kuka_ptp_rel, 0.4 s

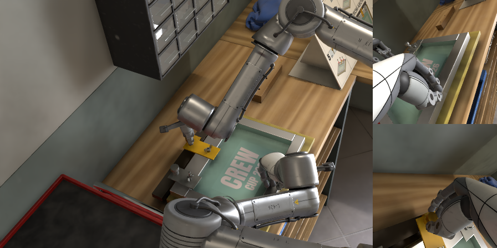R joints 105 33 -120 93 79 -72 137, 727 -131 900, 0 1 -100, 61 -80 -1, 17, tips 16 33 134, 25 66 135, 6 65 134, -11 44 63. L joints 92 32 -108 135 27 -64 102, 435 -84 878, 1 0 -100, -74 67 -1, 0, tips 18 -44 133, 24 -57 134, 6 -59 134, -11 -61 131. Torso joints 672. Base. Camera 221 631 1926, 38 -57 -73, -88 -45 -11

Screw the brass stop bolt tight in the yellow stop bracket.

R: PTP_REL {A1 -4.69, A2 -11.90, A3 4.91, A4 -29.25, A5 25.18, A6 -20.68, A7 18.48}
R: GRIP(1.8)
R: SET_ring({ring_x 0.0, ring_y 2.2, ring_z -1.1})
L: PTP_REL {A1 -0.19, A2 -0.13, A3 -0.10, A4 -0.13, A5 -0.21, A6 -0.05, A7 0.03}
L: GRIP(2.3)
SET_torso({t1 1.7})
